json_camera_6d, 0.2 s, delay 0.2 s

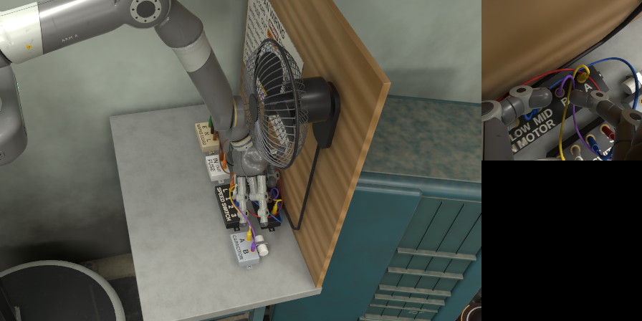R 81 86 1500, 41 74 54, -35 67 -66, 21, tips 0 -25 157, 30 125 157, 0 20 160, -30 127 155. Base. Camera 1211, 7 -68 -73
{"arm": {"position": [0.081, 0.086, 1.500], "rotation": [0.844, -0.085, -0.529, -0.345, 0.669, -0.658], "gripper": 0.021, "thumb": [0.000, -0.025, 0.157], "index": [0.030, 0.125, 0.157], "middle": [0.000, 0.020, 0.160], "ring": [-0.030, 0.127, 0.155]}, "base": [0.000, 0.000, 0.000]}

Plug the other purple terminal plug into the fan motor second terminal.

{"arm": {"position": [0.057, 0.059, 1.467], "rotation": [0.844, -0.085, -0.529, -0.345, 0.669, -0.659], "gripper": 0.019, "thumb": [0.000, -0.023, 0.157], "index": [0.030, 0.125, 0.157], "middle": [0.000, 0.019, 0.160], "ring": [-0.030, 0.125, 0.157]}, "base": [0.000, 0.000, -0.001]}
